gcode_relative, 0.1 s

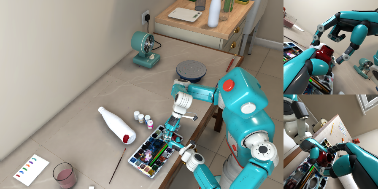R 353 -52 123, 2 -1 -100, 78 63 1, 42, tips 10 5 82, 15 57 83, 4 57 83, -7 26 43, -14 26 39. L 344 -85 99, -18 -98 8, -98 17 -7, 0, tips 16 -39 72, 13 -58 82, 3 -27 63, -9 -63 80, -18 -63 71. Camera 547 554 966, -9 -72 -69, -98 19 -7

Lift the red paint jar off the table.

T1 G91 G1 X0.0 Y0.0 Z4.0
